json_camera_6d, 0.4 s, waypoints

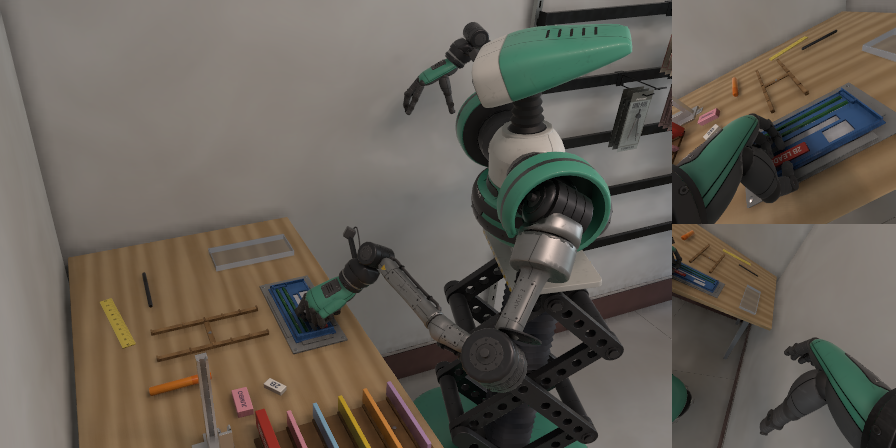R 254 -308 1706, -1 87 50, -100 1 -3, 96, tips 15 -12 123, 21 106 124, 4 106 125, -13 107 122, -28 104 102. L -39 212 1413, -9 71 69, 94 -17 30, 11, tips 19 -28 107, 19 -63 108, 7 -44 64, -10 -42 57, -22 -41 52. Base. Camera 901, 1 -87 -50
{"right": {"position": [0.254, -0.308, 1.706], "rotation": [0.033, 0.499, -0.866, -0.999, 0.012, -0.031], "gripper": 0.096, "thumb": [0.015, -0.012, 0.123], "index": [0.021, 0.106, 0.124], "middle": [0.004, 0.106, 0.125], "ring": [-0.013, 0.107, 0.122], "little": [-0.028, 0.104, 0.102]}, "left": {"position": [-0.039, 0.212, 1.413], "rotation": [-0.332, -0.680, 0.654, 0.938, -0.169, 0.302], "gripper": 0.011, "thumb": [0.019, -0.028, 0.107], "index": [0.019, -0.063, 0.108], "middle": [0.007, -0.044, 0.064], "ring": [-0.010, -0.042, 0.057], "little": [-0.022, -0.041, 0.052]}, "base": [0.000, 0.000, 0.000]}

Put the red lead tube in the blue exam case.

{"right": {"position": [0.254, -0.308, 1.706], "rotation": [0.033, 0.499, -0.866, -0.999, 0.012, -0.031], "gripper": 0.096, "thumb": [0.015, -0.012, 0.123], "index": [0.021, 0.106, 0.124], "middle": [0.004, 0.106, 0.125], "ring": [-0.013, 0.107, 0.122], "little": [-0.028, 0.104, 0.102]}, "left": {"position": [-0.049, 0.198, 1.374], "rotation": [-0.416, -0.659, 0.626, 0.903, -0.215, 0.373], "gripper": 0.021, "thumb": [0.017, -0.021, 0.107], "index": [0.017, -0.071, 0.108], "middle": [0.007, -0.043, 0.073], "ring": [-0.010, -0.041, 0.061], "little": [-0.021, -0.039, 0.057]}, "base": [0.000, 0.000, 0.001]}
